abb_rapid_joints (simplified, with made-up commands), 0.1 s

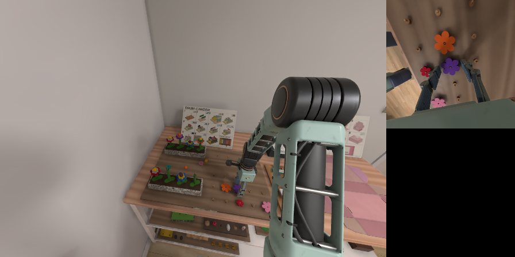R joints -3 34 -3 119 4 27 -101, 444 4 45, -1 0 -100, 99 13 -1, 62. Torso joints 387. Base. Camera 5 156 720, 79 19 -58, 24 -97 0
MoveAbsJ [-2.9,33.8,-3.0,119.5,4.2,27.4,-101.0], v10, fine, tool0;
g_MoveTo 62.4;
Set_torso [386.6];
Set_base [0.0,0.0,0.0];

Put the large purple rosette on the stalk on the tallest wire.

MoveAbsJ [-2.7,33.8,-2.8,119.4,4.0,27.4,-101.4], v20, fine, tool0;
g_MoveTo 30.5;
